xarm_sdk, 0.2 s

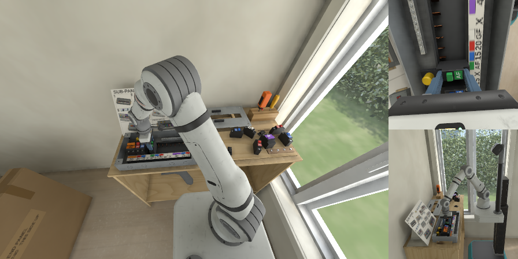R 443 352 78, 0 0 -100, -100 0 0, 45. Base. Head -5 49. Camera -2 141 694, 65 -6 -75, -9 -100 0
arm.set_servo_cartesian([443.3, 352.1, 78.2, 180.0, 0.0, -89.9])
arm.set_gripper_position(350)
base.move(0.0, 0.0, 0.0)
head.move(-4.9, 49.0)

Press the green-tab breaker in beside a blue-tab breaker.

arm.set_servo_cartesian([444.3, 352.1, 74.5, 179.9, -0.6, -89.9])
arm.set_gripper_position(428)
base.move(0.1, 0.0, 0.0)
